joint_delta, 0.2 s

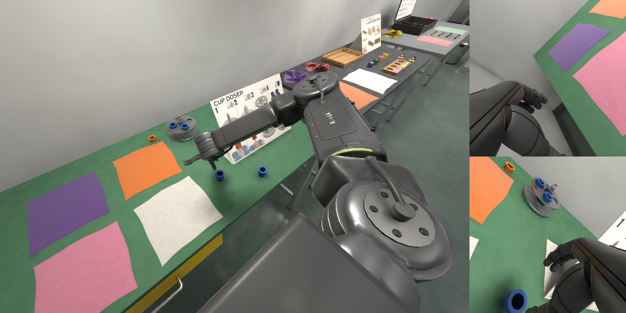R joints 90 52 -118 110 -140 72 -83, 517 -278 984, -6 -12 -99, 91 -41 0, 58, tips 12 4 104, 20 74 105, 6 74 105, -8 34 55, -18 33 50. L joints 41 110 -69 127 58 -27 42, 367 433 1050, 0 0 -100, -100 0 0, 81, tips 13 10 103, 18 -89 104, 3 -90 105, -11 -90 102, -24 -88 86. Torso joints 849. Base. Head -40 48. Camera 111 -50 1517, 51 -43 -74, -64 -77 0

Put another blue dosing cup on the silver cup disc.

R498501499497498496499499t501501500i500500500m500500500r500500500l500500500 L499498501498501499499500 B500500500
